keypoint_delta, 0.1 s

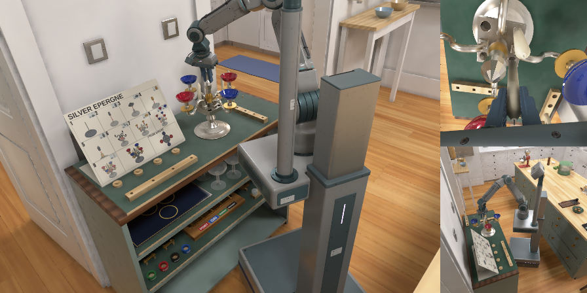R -93 589 1421, 10 98 19, -86 0 50, 16. Base. Camera 839, -4 55 83, 100 7 0

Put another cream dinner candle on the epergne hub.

R500505502486501504514501489 B500500500
